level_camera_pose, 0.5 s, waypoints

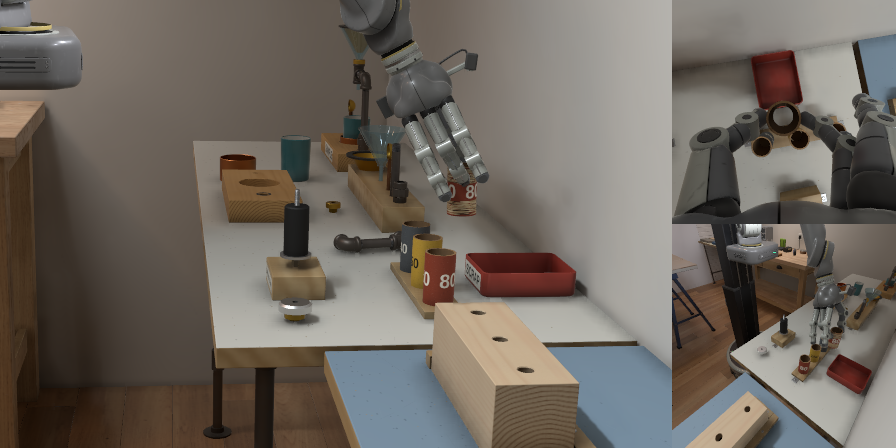R 200 320 1692, 50 86 -4, -9 0 -100, 41, tips 0 -34 176, 30 97 176, 0 31 178, -30 94 176. Camera 1330, 1 24 97, 100 -3 0
R550580673550586496491500400041t500500500i500500500m500500500r500500500

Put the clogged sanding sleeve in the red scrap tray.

R569593676553585499498500400027t500505499m500493498
